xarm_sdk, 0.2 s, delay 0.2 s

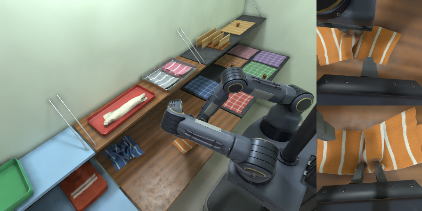R 433 31 29, 17 1 -98, 8 -100 0, 26. L 506 94 78, -17 -2 -98, -8 100 -1, 0. Base. Camera 50 659 1013, 55 -48 -69, -72 -69 -10
right.set_servo_cartesian([432.7, 30.7, 28.7, 179.8, -10.0, 4.4])
right.set_gripper_position(201)
left.set_servo_cartesian([506.4, 93.8, 78.2, -179.6, -10.1, -175.7])
left.set_gripper_position(0)
base.move(0.0, 0.0, 0.0)

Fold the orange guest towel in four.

right.set_servo_cartesian([432.5, 31.0, 29.8, 179.8, -10.0, 4.4])
left.set_servo_cartesian([499.9, 111.7, 70.8, -179.6, -10.1, -175.7])
left.set_gripper_position(2)
base.move(0.0, 0.2, 0.0)
